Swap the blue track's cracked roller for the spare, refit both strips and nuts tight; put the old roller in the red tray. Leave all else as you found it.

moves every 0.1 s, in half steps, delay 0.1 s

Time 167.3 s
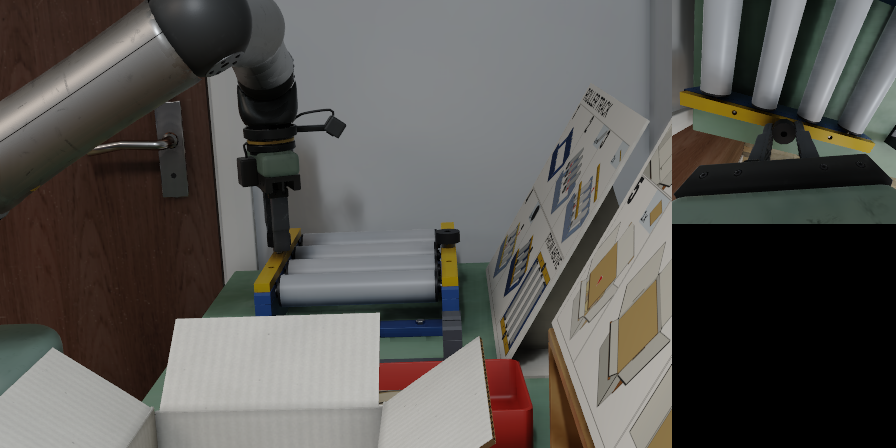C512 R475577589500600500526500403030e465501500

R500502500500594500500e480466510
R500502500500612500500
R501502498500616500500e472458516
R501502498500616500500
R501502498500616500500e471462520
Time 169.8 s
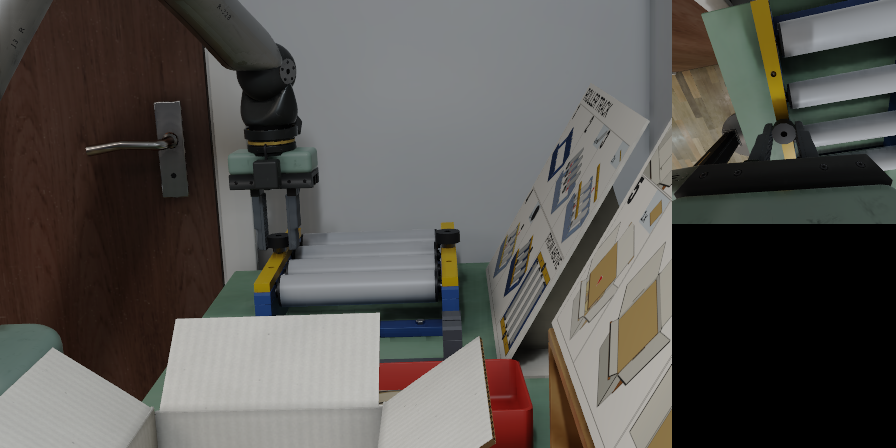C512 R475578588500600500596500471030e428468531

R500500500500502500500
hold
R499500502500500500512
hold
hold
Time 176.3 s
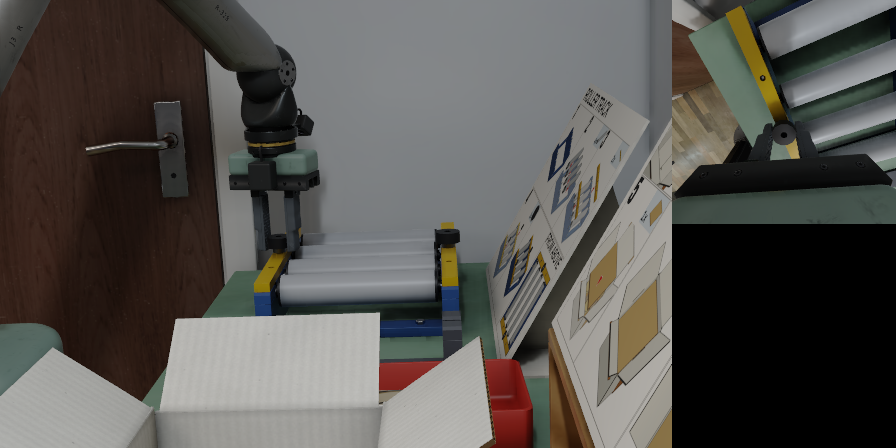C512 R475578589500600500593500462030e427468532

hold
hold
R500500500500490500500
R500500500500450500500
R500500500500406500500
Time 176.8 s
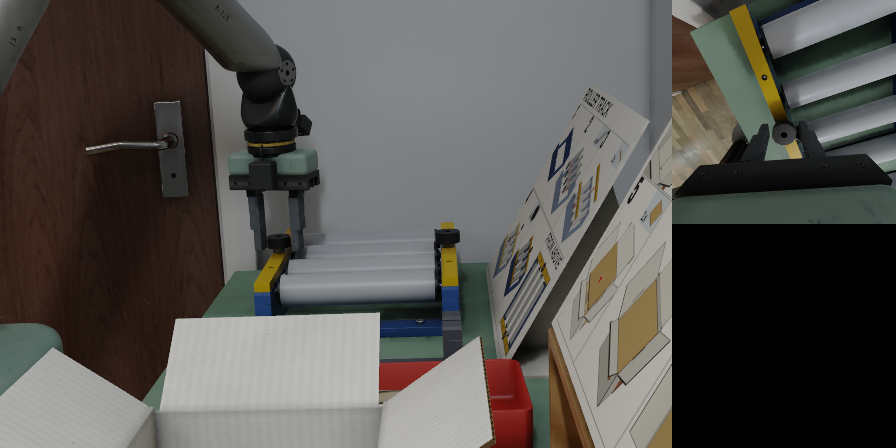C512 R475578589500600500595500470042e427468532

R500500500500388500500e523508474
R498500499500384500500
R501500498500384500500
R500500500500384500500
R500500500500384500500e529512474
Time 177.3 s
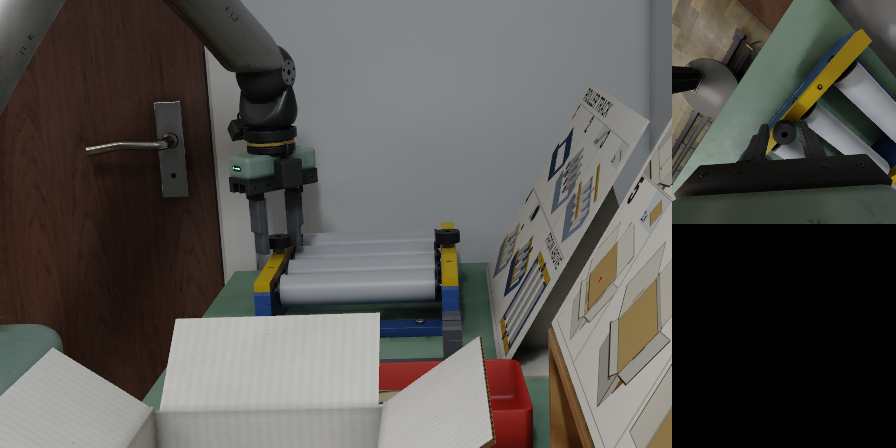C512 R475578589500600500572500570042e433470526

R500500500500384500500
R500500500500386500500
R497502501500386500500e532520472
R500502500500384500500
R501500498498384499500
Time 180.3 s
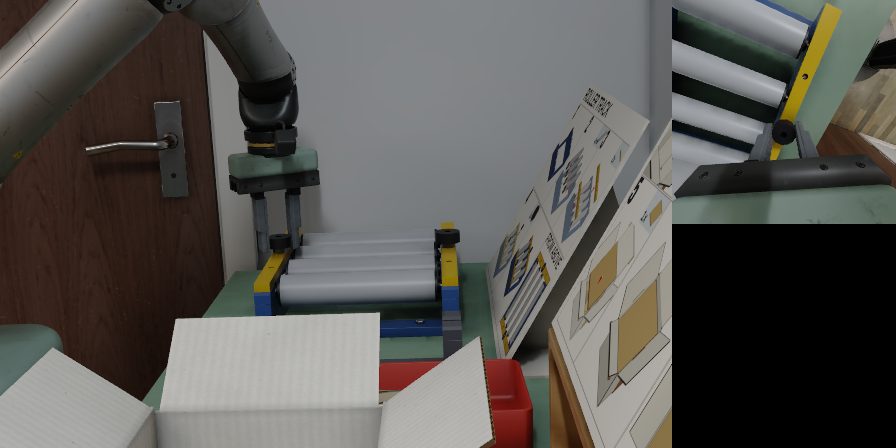C512 R475578589500600500403500477030e455486507

R499500497500616500500e469468526
R498500499500616500500
R498500499500616500500
R498500499499616502500
R498500499499614502500e471480526
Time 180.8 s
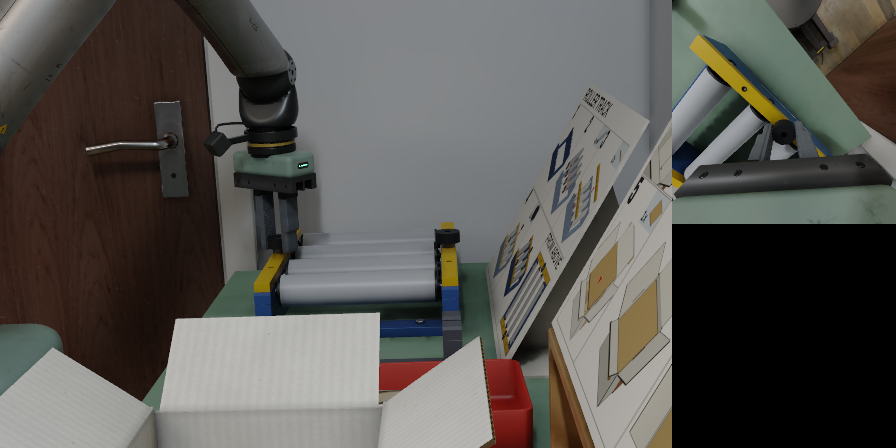C512 R475578589500600500437500578030e445477515

R498500499499616502500
R498500499500616500500
R498500499500616500500e476484524
R498500499500616500500
R498500499500616500500
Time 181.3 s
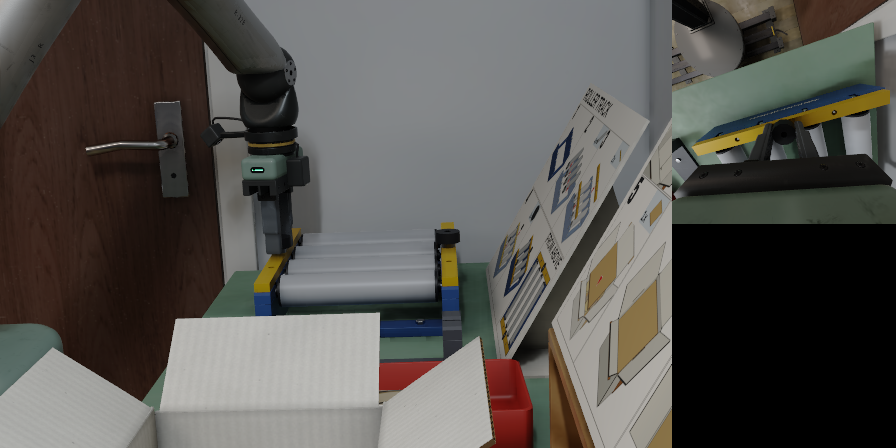C512 R475578589500600500542500591030e437471522

R498500499500614500500
R498500499500614500500
R498500499500616500500e479494519
R498500499500616500500
R500500500500608500500
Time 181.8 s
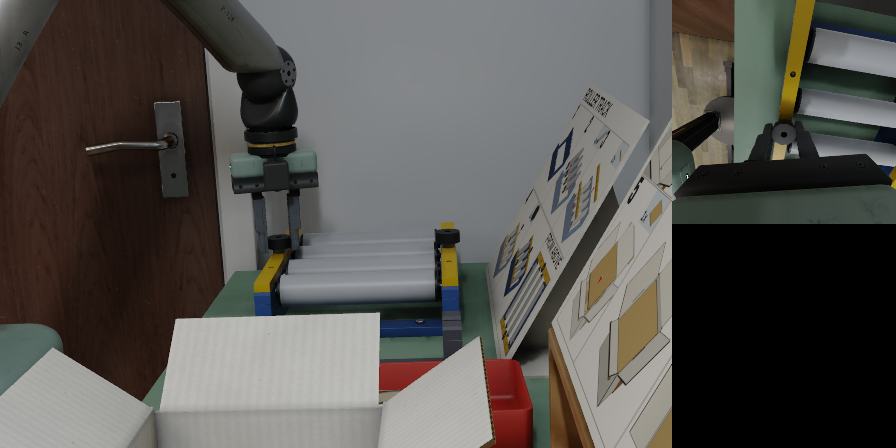C512 R475578589500600500600500503030e430469529

R500500500500566500500
R500500500500522500500
hold
hold
R500500500500500500512
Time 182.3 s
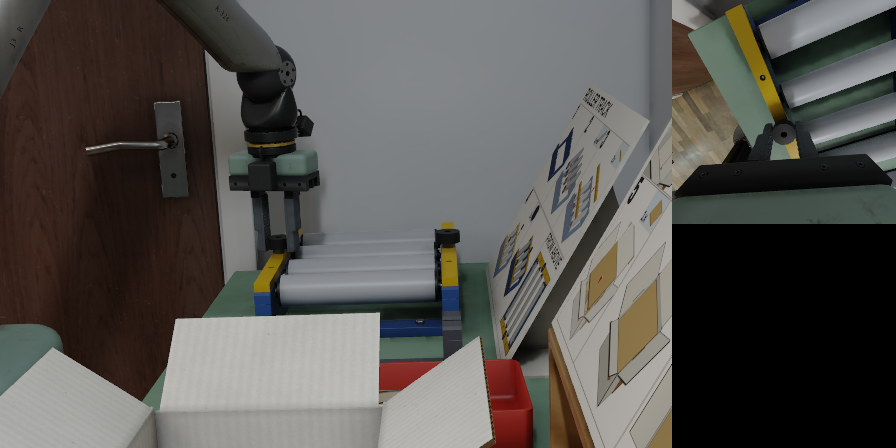C512 R475578589500600500593500462030e427468532

hold
hold
hold
R500500500500492500500
R500500500500450500500
R500500500500406500500
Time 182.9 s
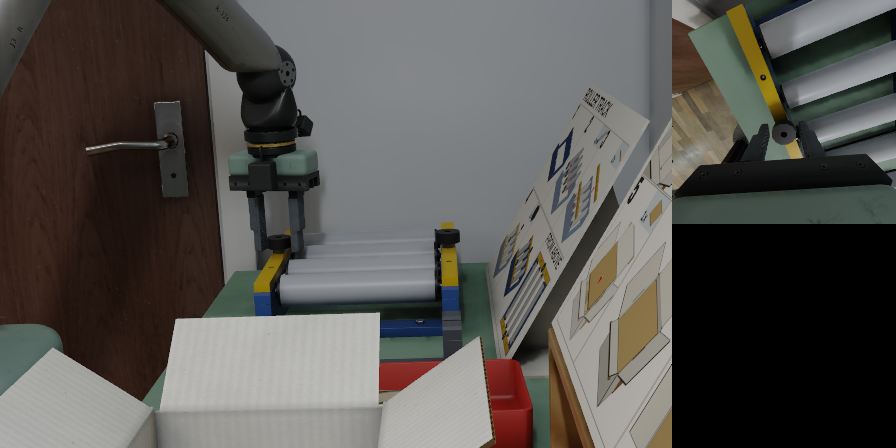C512 R475578589500600500594500465042e427468532

R500500500500388500500e525506474
R500500500500386500500
R501502498500384500500
R498500499500384500500
R500500500499384502500e529514474
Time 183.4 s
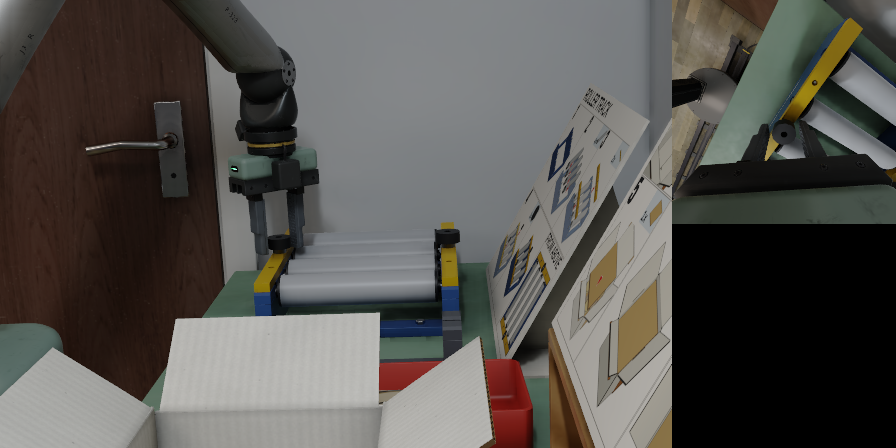C512 R475578589500600500579500561042e433470526

R500502500499384502500
R502500501500384500500
R499500502500384500500e530518472
R500500500500386500500
R501500498500386500500
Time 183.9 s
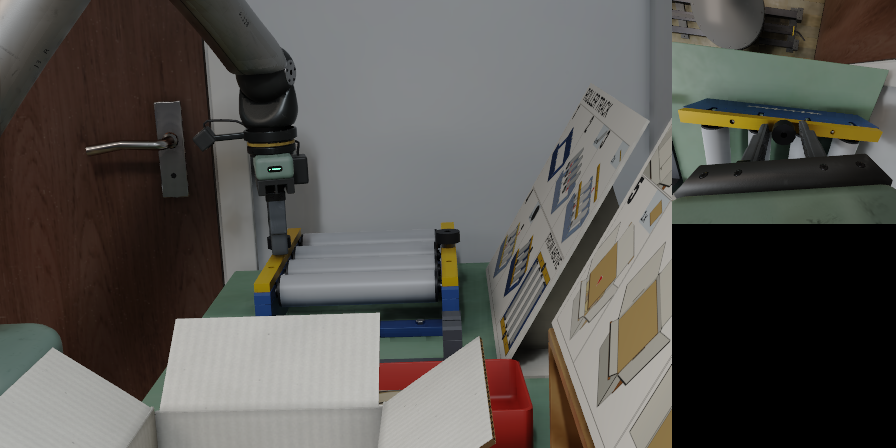C512 R475578589500600500479500598042e441474519

R498500499500384500500e534526471
R500502500500384500500
R500502500500386500500
R499500502500384500500e536536474
R500500500500384500500
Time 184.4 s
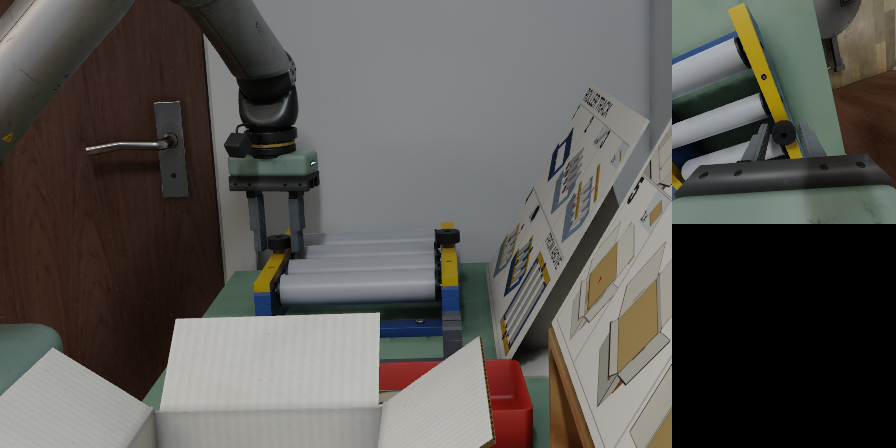C512 R475578589500600500403500525042e450480511

R501500498500386500500e535538475
R500500500500384500500
R502502501500384500500e532542479
R500500500500384500500
R500500500500384500500e528542484
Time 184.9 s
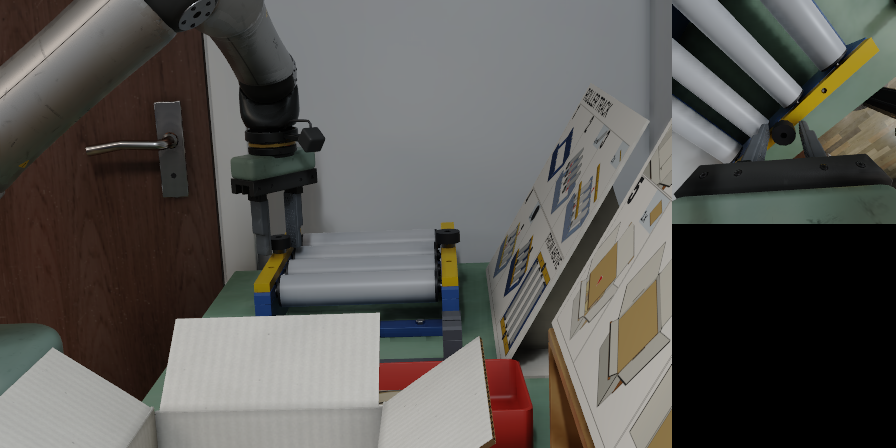C512 R475578589500600500435500424042e459492504

R500500500501386498500
R500500500501394498460e523540486
R497500501500434500460
R500502500500478500460
R500502500500496500500
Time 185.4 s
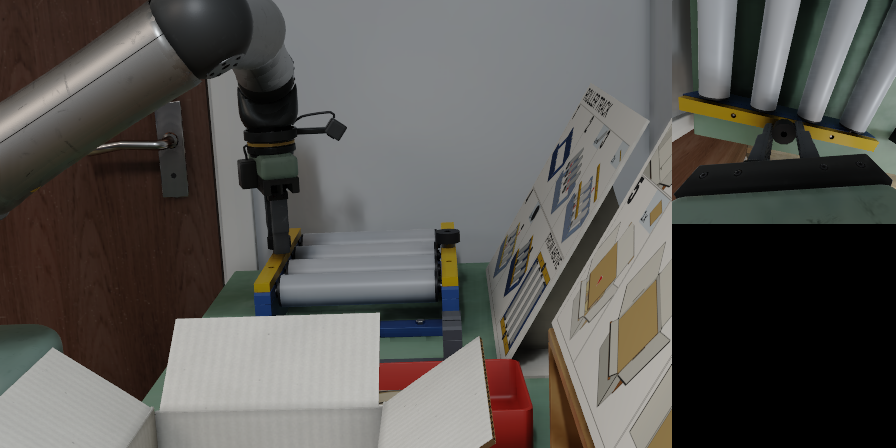C512 R475578589500600500524500403030e466502500

R500502500500508500500
R500502500500550500500
R500502500500594500500e482466511
R500502500499614502500
R500502500499616502500
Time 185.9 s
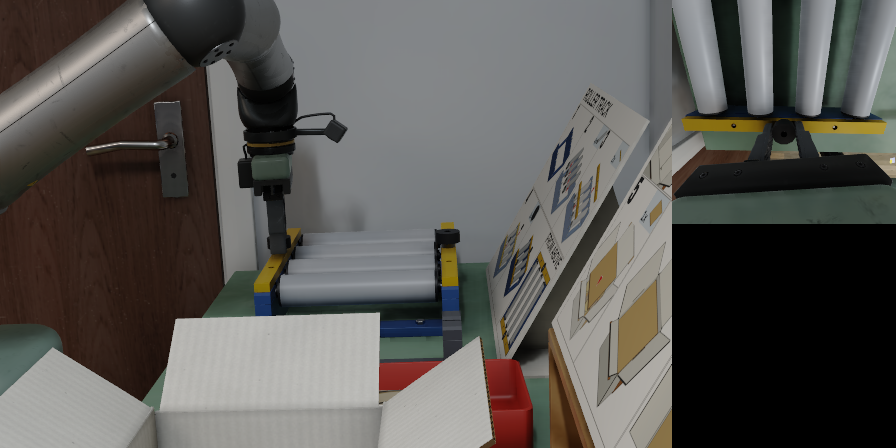C512 R475578589500600500489500401030e463498502

R501502498500616500500e471460518
R501502498500616500500
R501502498500616500500e470464522
R501502498498616499500
R499502497498616499500
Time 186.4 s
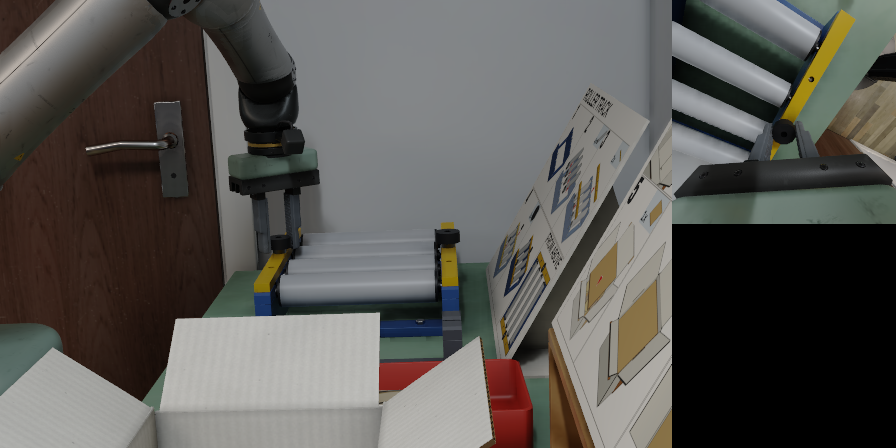C512 R475578589500600501406500466030e455486507

R499502497500616500500e467468525
R499502497499616502500
R499502497499616502500
R499502497499616502500
R498502499499616502500e470478528
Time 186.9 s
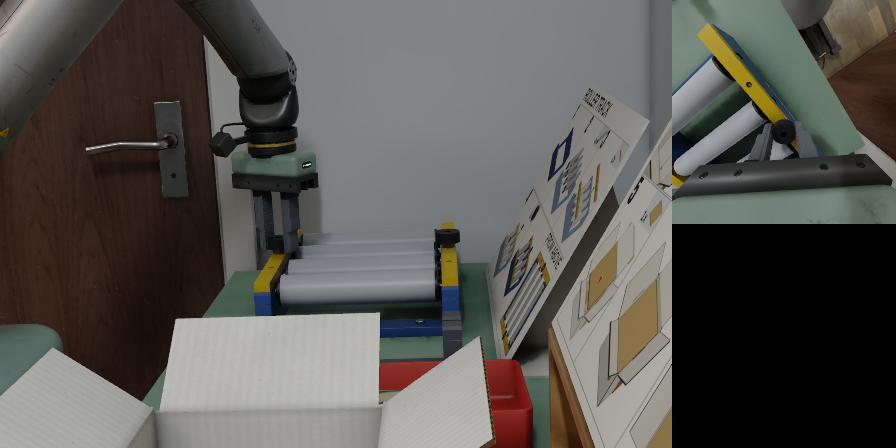C512 R475578589500600501428500570030e446477514

R498502499497616501500
R498502499498616499500e473482527
R498502499500616500500
R498502499500616500500
R498502499500616500500
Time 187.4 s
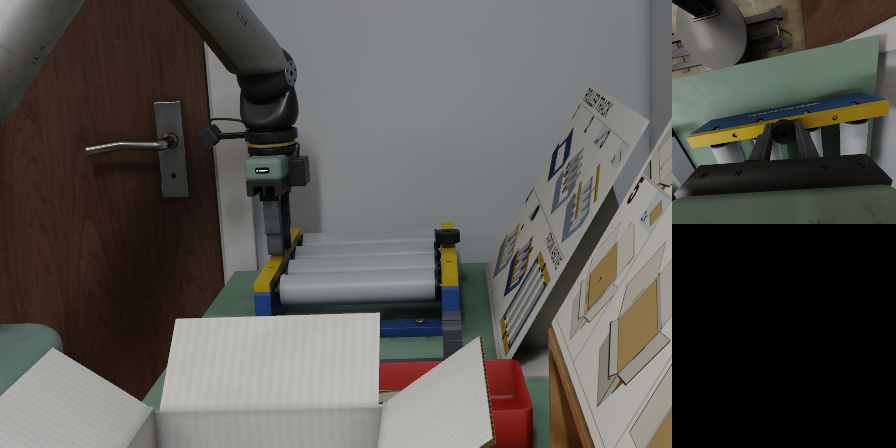C512 R475578589500600500531500595030e437472522

R498502499500614500500
R498502499500604500500e481494519
R498502499500594500500
R500502500500582500500
R498502499500570500500
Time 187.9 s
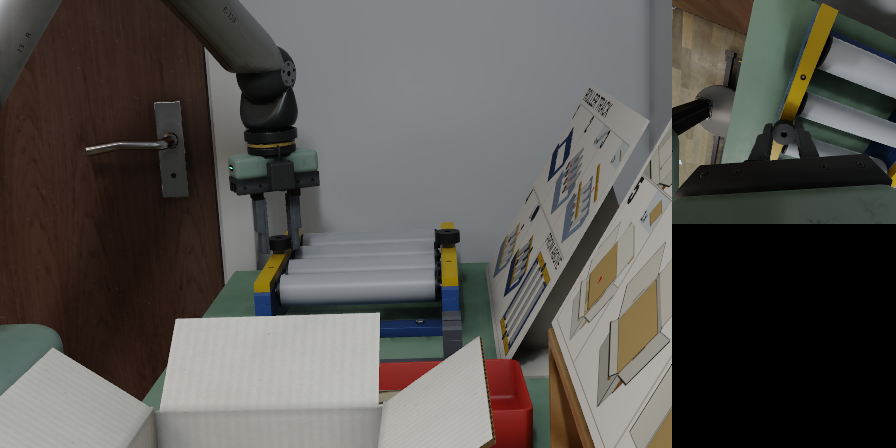C512 R475578589500600500597500523030e431469528

R500500500500560500500
R498500499500552500500
R500500500500544500500
R500500500500534500500
R500500500500520500500
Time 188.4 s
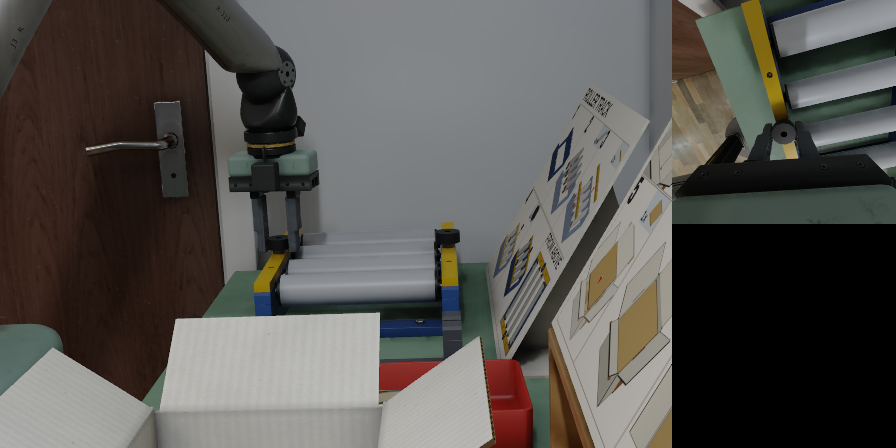C512 R475578588500600500596500471031e428468531

hold
hold
R500500500500502500512
hold
R500500500500500500500
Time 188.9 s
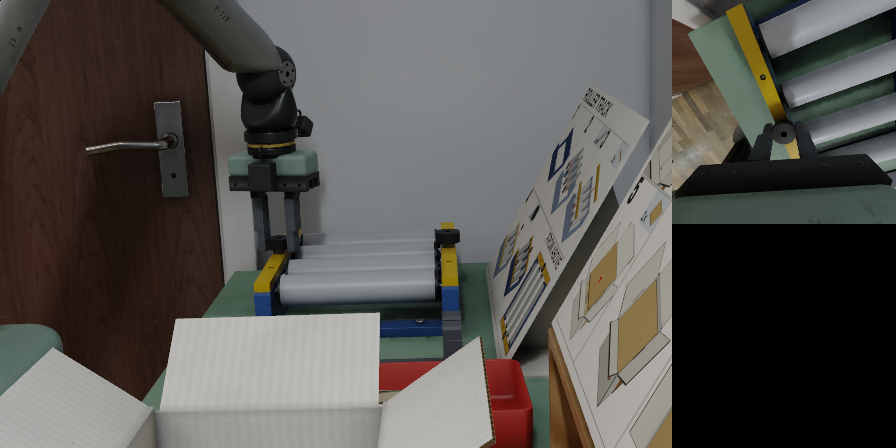C512 R475578588500600500593500463036e427468532

hold
R500500500500492500500
R500500500500452500500
R500500500500408500500e521506479
R500500500500390500500
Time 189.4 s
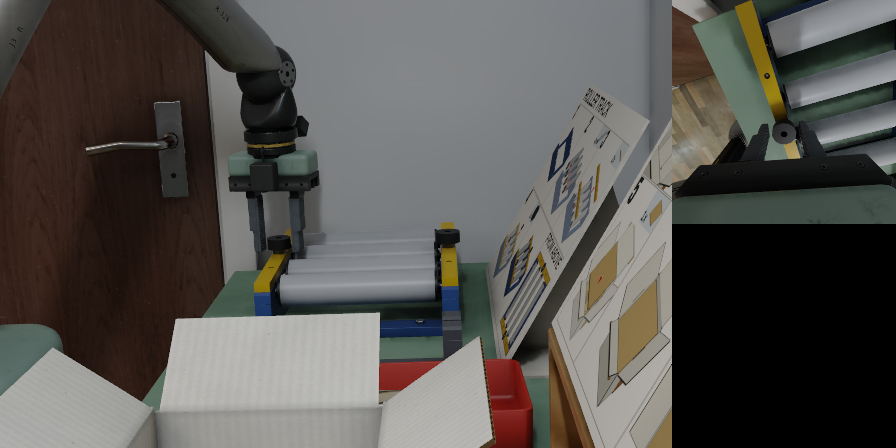C512 R475578588500600500598500478042e428468531

R500502500500388500500
R499502502500386500500
R500500500500386500500e527512473
R500500500500388500500
R500500500500396500460
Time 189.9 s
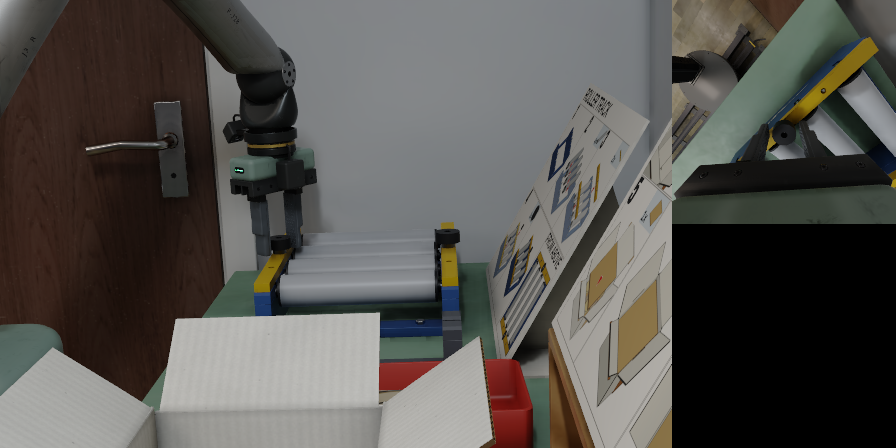C512 R475578589500600500565500576042e434470524

R500500500500436500460
R500500500500478500469
hold
R498500499499506502500
R498500499499546502500
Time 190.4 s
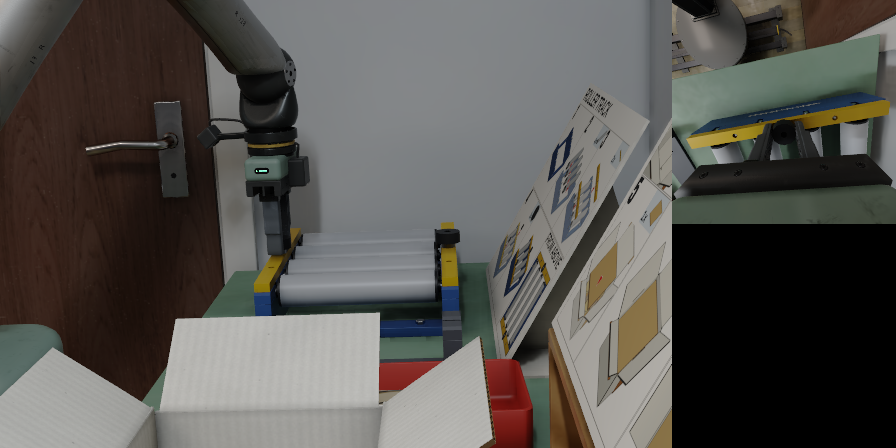C512 R475578589500600500521500598031e438472522

R498500499500592500500e482490517
R501500498500610500500
R501500498500612500500
R501500498498608499500
R501500498500598500500
